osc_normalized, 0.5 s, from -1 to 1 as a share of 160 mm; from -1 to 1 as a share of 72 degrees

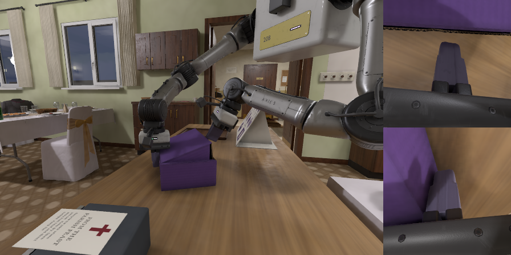R 526 -56 37, -1 1 -100, 99 -16 -1, 0. L 332 -26 115, 37 -27 -89, -24 -95 19, 0. Base. Camera 614 524 262, -34 -92 -18, -94 35 0

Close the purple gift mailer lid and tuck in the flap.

[0.000, 0.000, 0.000, 0.000, 0.000, 0.000, 0.99, 0.319, 0.129, 0.036, 0.067, 0.119, 0.018, 0.99, 0.000, 0.000, 0.000]
